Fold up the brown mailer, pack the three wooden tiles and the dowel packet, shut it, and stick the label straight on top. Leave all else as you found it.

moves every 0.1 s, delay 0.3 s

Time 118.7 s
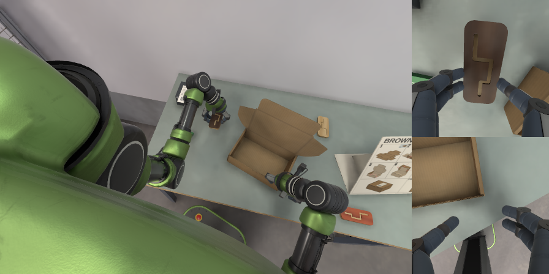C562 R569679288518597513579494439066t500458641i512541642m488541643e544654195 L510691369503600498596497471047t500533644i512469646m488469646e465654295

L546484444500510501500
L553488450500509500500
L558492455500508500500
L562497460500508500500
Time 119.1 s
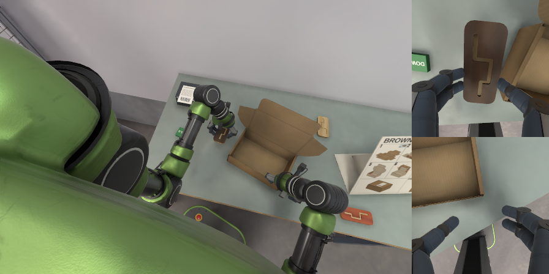C562 R569679289518597513579494439066t500458641i512541642m488541643e544654195 L518685348500600500592500460047t500533644i512469646m488469646e463656283

L566502464500507499500
L568507469500507499500t500468489
L565511474499506498500
L548508482
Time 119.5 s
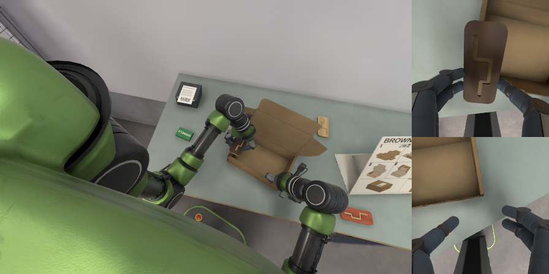C562 R569679289518597513579493439066t500458641i512541642m488541643e544654195 L536682333499600501587501451047t500533644i512469646m488469646e466656282

L527505490
hold
hold
hold
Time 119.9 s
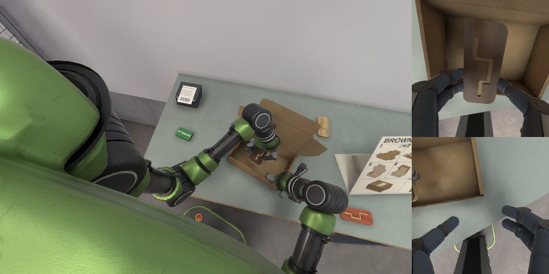C562 R569679289518597513579494439066t500458641i512541642m488541643e544654195 L556685324499600500584501445047t500533644i512469646m488469646e474654285

hold
hold
hold
L499500500
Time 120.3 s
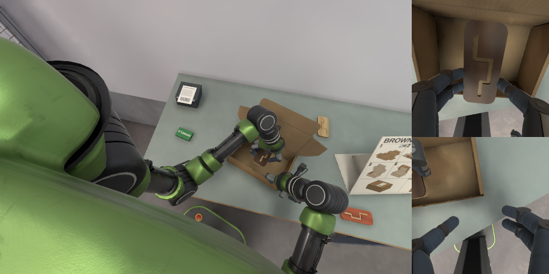C562 R569679289518597513579494439066t500458641i512541642m488541643e544654195 L559685323500600500584499445047t500533644i512469646m488469646e476654286

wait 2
L499515500
L499531501
L499545500
L499548500501500500500
L499546500
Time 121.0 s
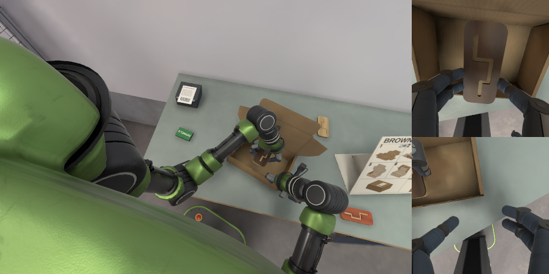C562 R569679289518597513579494439066t500458641i512541642m488541643e544654195 L559686323501600500583499445047t500533644i512469646m488469646e475654286

L499541499
L499533499
L499524499
hold
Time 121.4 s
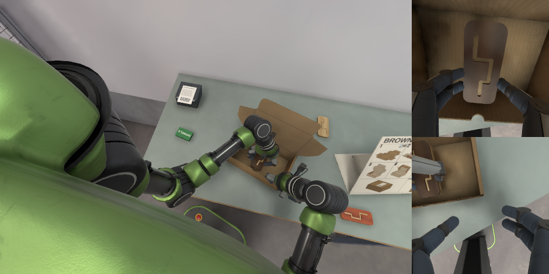C562 R569679289518597513579494439066t500458641i512541642m488541643e544654195 L558701324500600500583500445047t500533644i512469646m488469646e473655284

L499506499
hold
hold
hold
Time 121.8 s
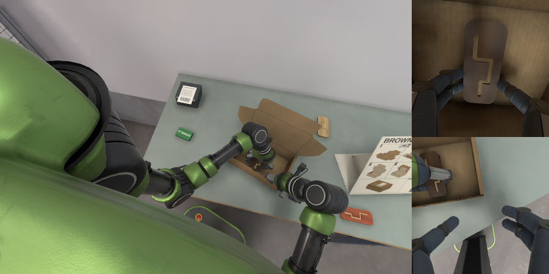C562 R569679289518597513579494439066t500458641i512541642m488541643e544654195 L558710324500600500583500445047t500533644i512469646m488469646e473655284

Rt500495502i500505502m500505502 L500500500
Rt500484505i500513505m500515505
Rt500475505i500522505m500526505
Rt500477503i500527502m500525502
Rt500482499m500514500
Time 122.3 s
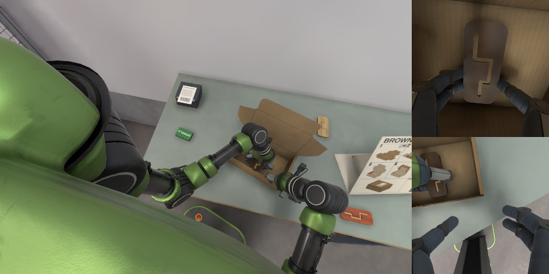C562 R569679289518597513579494439072t500455643i512543644m488544644e544654195 L558711324500600501584500445047t500533644i512469646m488469646e473655284

Ri500511499m500508499
hold
hold
Rt500504500i500496500m500496500 Lt500476493i500521494m500521494
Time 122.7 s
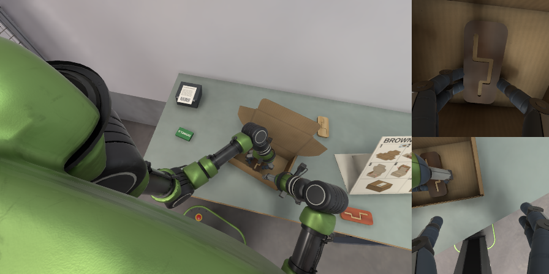C562 R569679289518597513579494439126t500428646i512572647m488570647e544654195 L559711324500600501584500445047t500533644i512469646m488469646e473655284

Rt500512500i500488500m500488500 Lt500492499i500507499m500507499
Rt500512500 Lt500501500i500499500m500499500
Rt500511499i500490499m500490499 Lt500502500i500498500m500498500
Rt500511500i500490500m500490500 Lt500502500i500497500m500497500
Rt500512500i500489500m500489500 Lt500503500i500496500m500496500
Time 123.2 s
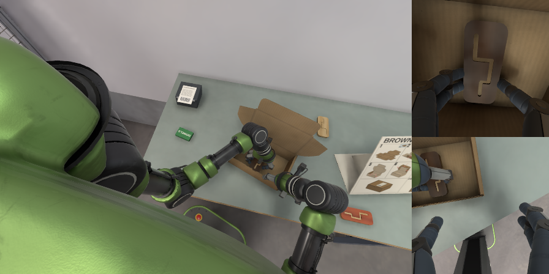C562 R569679289518597513579494439115t500433646i512566647m488565647e544654195 L559711324500600501584500445049t500534645i512468647m488468646e473655284

Rt500502500i500499500m500499500 L499500499t500512500i500485500m500486500
Rt500510500i500493500m500493500 Lt500514501i500481500m500482500
Rt500503500i500497500m500497500 Lt500509500i500481499m500482499
Rt500504500i500496500m500496500 Lt500503500i500487499m500487499
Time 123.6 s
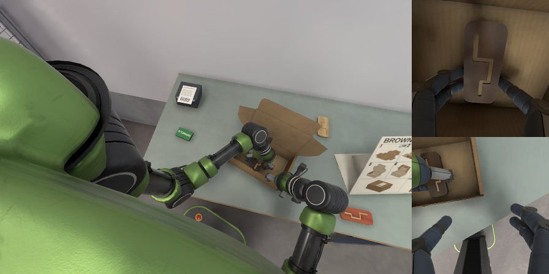C562 R569679289518597513579494439090t500447646i512554647m488553647e544654195 L559711324500600501584500445056t500538645i512465646m488465646e473655284

Rt500505500i500497500m500497500 Li500495499m500495500
Rt500517499i500488500m500488500 Li500504500m500503500
R503500498500502500500t500503500i500497500m500498500 L499496500i500506501m500506501
R521503494500509502500t500494500i500501500 L499479500i500506501m500507501
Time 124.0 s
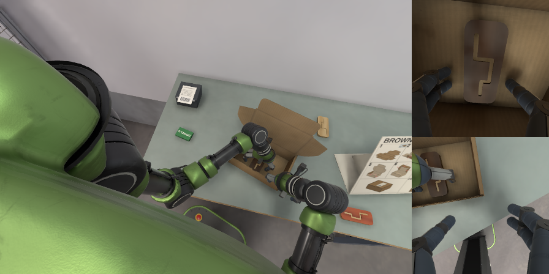C562 R569679289518597513579494439082t500451646i512551647m488550647e544654195 L558711324500600500584500445086t500549645i512445646m488446646e473655284

R543506489499518504500 L500460500
R560509485499525505500t500494500 L500444499m500502500
R568510483499528505500 L498440499
R571511482499528505500 L489446498
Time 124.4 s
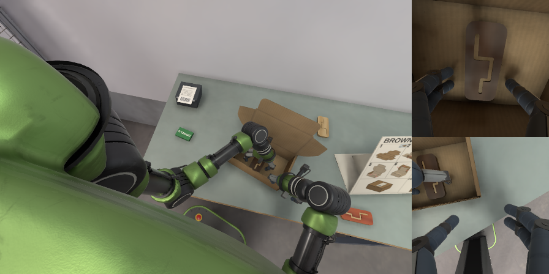C562 R573680288517598512576494435075t500455646i512547647m488546647e544654195 L558708324500600500584500445081t500549645i512451647m488451647e473655284

R571511482499529505500 L477455497
R571511482499529505500 L461468496
R571511482499529505500 L448479495
R571510482499529504500 L440485494
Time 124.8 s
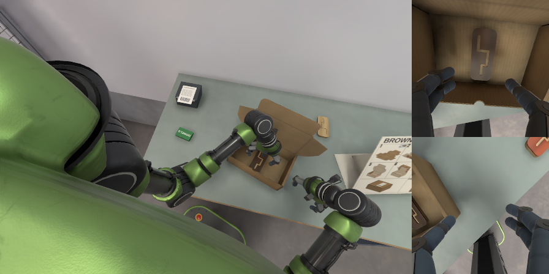C562 R594683282513599506553498415080t500451646i512548647m488547647e541655202 L557689324501600501583500445080t500549645i512452647m488453647e474655284

R571510482499529504500 L437488494
R572510482499529505500 L437489494
R572510482499529505500 L440490494
R572511482498529505500 L457493495
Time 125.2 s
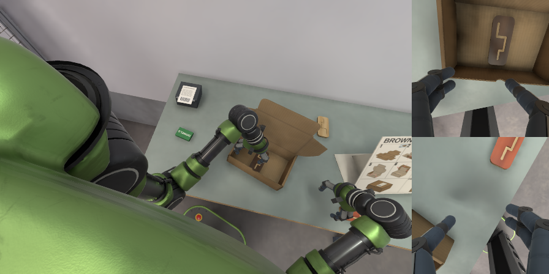C562 R617687277508600502523500403080t500451646i512548647m488547647e547656211 L541682322501600501584499445080t500549645i512452647m488453647e466656280

R568510483498527504500
R549507487499520503500
R528503493 L497500499
hold
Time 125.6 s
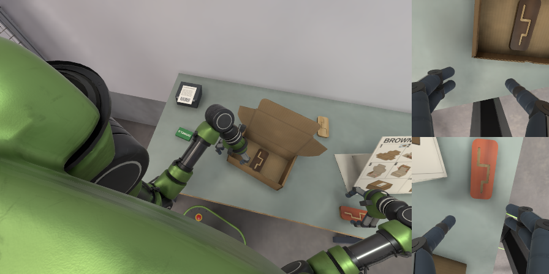C562 R640691271501600499491499400080t500451646i512548647m488547647e560656218 L524679321501600501584499445080t500549645i512452647m488453647e456657271

hold
hold
hold
hold
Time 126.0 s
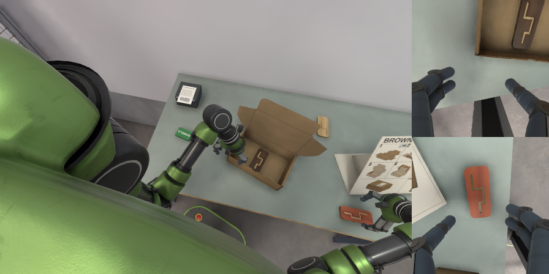C562 R650692268499600498478498403080t500451646i512548647m488547647e568655221 L522679321500600500584500445080t500549645i512452647m488453647e455656270

hold
R499499501
hold
R499499501
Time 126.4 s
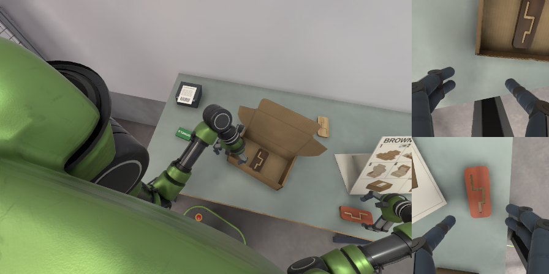C562 R650692268499600498478498403080t500451646i512548647m488547647e568655221 L522679321500600500584500445080t500549645i512452647m488453647e455656270

hold
hold
hold
R500515499
R500531499
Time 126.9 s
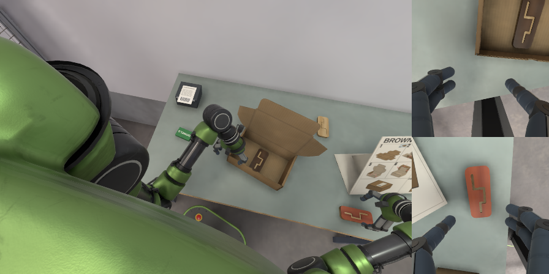C562 R650692269499600498478498403080t500451646i512548647m488547647e568655221 L522679321500600500584500445080t500549645i512452647m488453647e455657270

R500544499
R499546499
R499540499
R499531499
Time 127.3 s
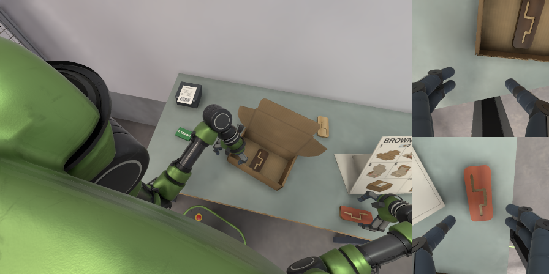C562 R650698269499600498478498403080t500451646i512548647m488547647e568655221 L522679321500600500584500445080t500549645i512452647m488453647e455657270

R499518499
hold
hold
R499502500
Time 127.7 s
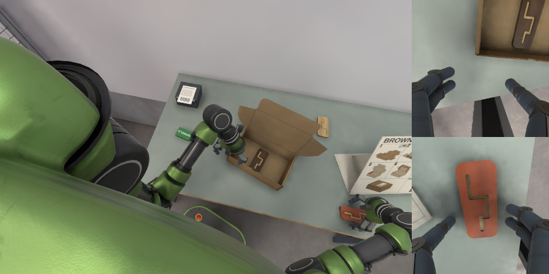C562 R650711269499600498478498403080t500451646i512548647m488547647e567655220 L522679321500600500584500445080t500549645i512452647m488453647e455657270

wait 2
Rt500508500i500492500m500492500
Rt500512500i500488500m500488500
Rt500512500
Rt500512500i500488500m500488500
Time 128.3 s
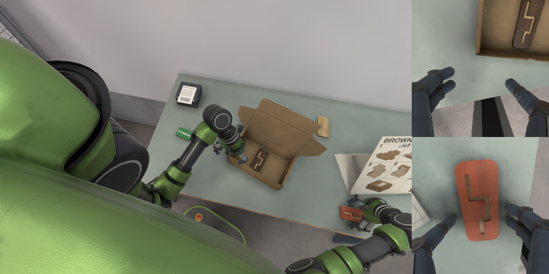C562 R651712269500600499478499403080t500452645i512548647m488548647e567655220 L522679321500600500584500445080t500549645i512452647m488453647e455657270

Rt500501500i500499500m500499500
Rt500514498i500490498m500490498
Rt500527493i500480496m500480496
Rt500535488i500473493m500473493
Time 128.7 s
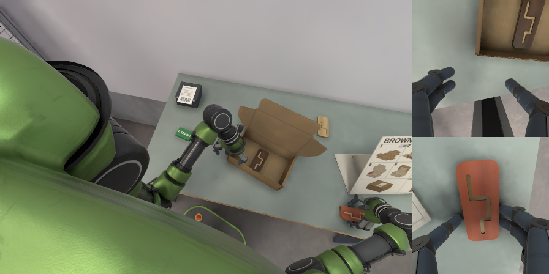C562 R651711269500600499478499402056t500462645i512536647m488535647e567655220 L522679321500600500584500445080t500549645i512452647m488453647e455656270

R499496498m500475493
R499486498t500532489i500473493m500473493
R499471499m500473492
R499455500
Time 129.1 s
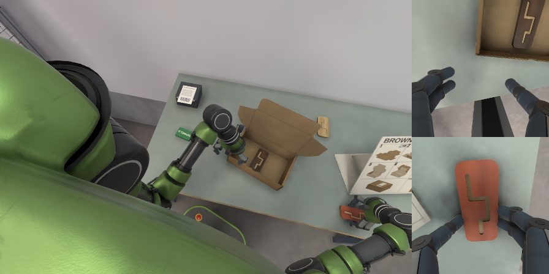C562 R651712269499600499478499403048t500467644i512532646m488532646e567655220 L522679321500600500584500445080t500549645i512452647m488453647e455657270

R499456500
R499469500
hold
hold
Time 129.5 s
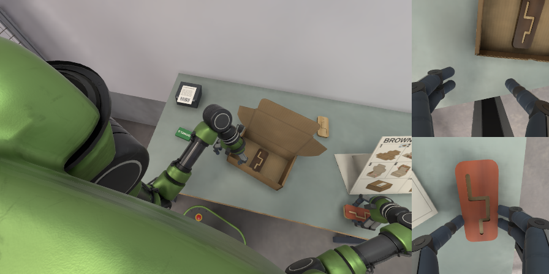C562 R650702269499600499478498403048t500468644i512532646m488532646e567655220 L522679321500600500584500445080t500549645i512452647m488453647e455657270

hold
hold
hold
R499499499
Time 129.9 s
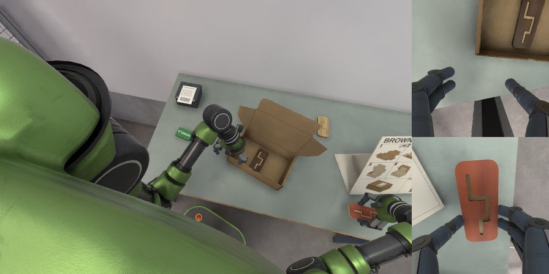C562 R650697269499600498478498403048t500468644i512532646m488532646e568655221 L522679321500600500584500445080t500549645i512452647m488453647e455656270

hold
R499499499
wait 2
R478492509500493499500
R458485519500486499500
R442481528501479499500
R436481532501476500500
R434483533501473500500
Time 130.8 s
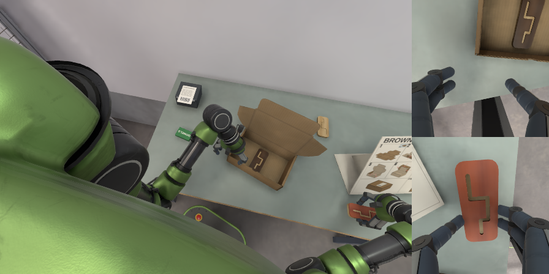C562 R647696270499600498481498402048t500468644i512532646m488532646e567655221 L522679321500600500584500445080t500549645i512452647m488453647e455657270

R434484534501471501500
R434484533501469501500
R434483532501468501500
R433483530501468501500
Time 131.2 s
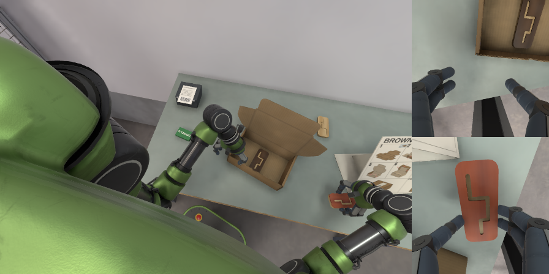C562 R628690280501600499508499400048t500468644i512532646m488532646e559656219 L522679321500600500584500445080t500549645i512452647m488453647e455657270

R432483530501470501500
R433485531500472501500
R433487533500474501500
R434491536500476501500
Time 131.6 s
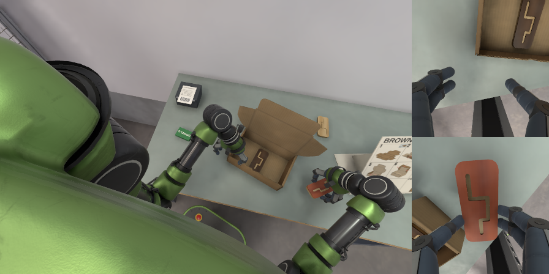C562 R604685292501600500546499411048t500468644i512532646m488532646e555657218 L522679321500600500584500445080t500549645i512452647m488453647e455657270

R435495539500478502500
R437501541500480502500
R440505544501482501500
R442509547501484501500
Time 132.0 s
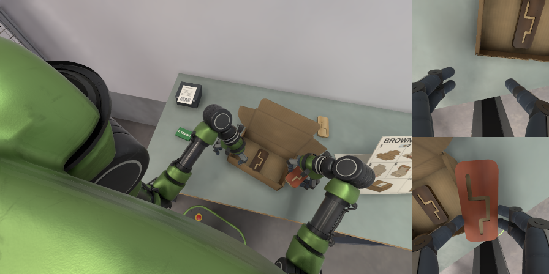C562 R585682302501600499566499425048t500468644i512532646m488532646e555656219 L522679321500600500584500445080t500549645i512452647m488453647e455657270

R446511546501486501500
R461508534
R478504519501495501500
hold
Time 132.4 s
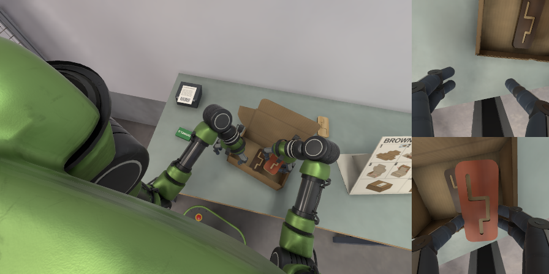C562 R566684316501600499580499440048t500468644i512532646m488532646e556656227 L522679321500600500584500445080t500549645i512452647m488453647e455656270

hold
hold
L500499499
R500500500
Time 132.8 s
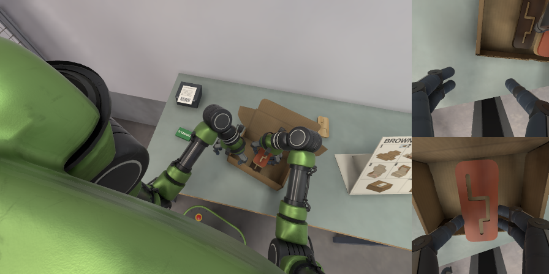C562 R559685323500600500583500445048t500468644i512532646m488532646e556655233 L522679320500600500584500445080t500549645i512452647m488453647e455656269

R500503500
R500519499
R500537499
R500551498
R499554498
